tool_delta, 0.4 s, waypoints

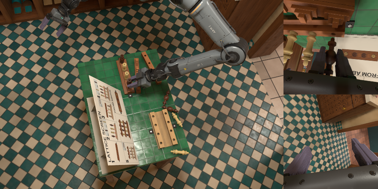R -409 1235 884, -60 64 -48, -66 -73 -15, 94. L 44 1266 591, -72 69 -1, 0 -1 -100, 26. Base. Camera 2156, 8 92 38, 100 -8 0

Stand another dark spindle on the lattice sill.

L504500503500500500474 B500500500
